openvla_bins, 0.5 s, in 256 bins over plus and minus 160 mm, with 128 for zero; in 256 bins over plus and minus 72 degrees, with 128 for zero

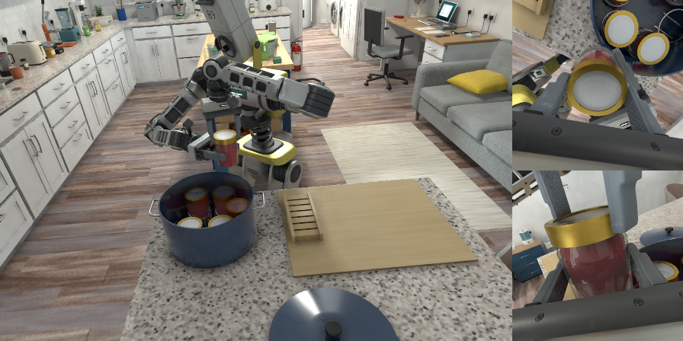R -86 -60 1119, 86 21 -46, -50 48 -72, 71. L -96 -108 1092, 7 85 53, -95 21 -22, 71. Base. Camera 1664, -7 -85 -53

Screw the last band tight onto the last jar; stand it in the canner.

128 128 128 128 128 128 141 128 129 128 134 207 178 141 128 128 128
